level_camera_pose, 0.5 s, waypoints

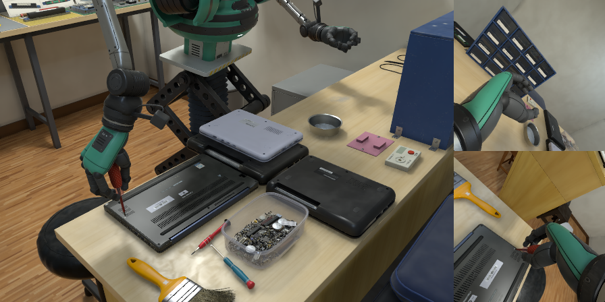R -233 489 674, 6 97 23, -66 22 -72, 10, tips 16 33 125, 24 59 126, 6 57 125, -10 43 56, -22 42 51. L 365 377 1313, -19 2 -98, -98 3 20, 42, tips 15 -18 124, 23 -75 126, 6 -75 125, -10 -40 66, -21 -39 60. Base. Camera 584, -1 51 86, 100 2 0
R442622418506597523434522428010t500500500i500500500m500500500r500500500l500500500 L591594578481502402402503520042t500500500i500500500m500500500r500500500l500500500 B500500500

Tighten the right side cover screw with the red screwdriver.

R442623418506597523434522428001t501517494i498490496m500495498
